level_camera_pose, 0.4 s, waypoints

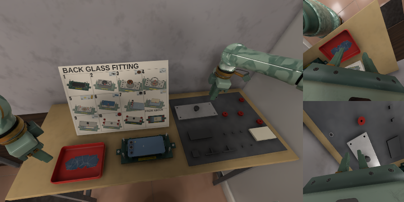R 295 455 438, -2 100 -1, -14 -1 -99, 24. L -347 418 152, 0 100 -1, -79 1 62, 56. Base. Head -7 49. Camera 546, 0 75 66, 100 0 0
R574614359498600499486499401024 L413604288500600499421501562056 B500500500 E500500

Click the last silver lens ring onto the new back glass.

R588621374499600501508501400024
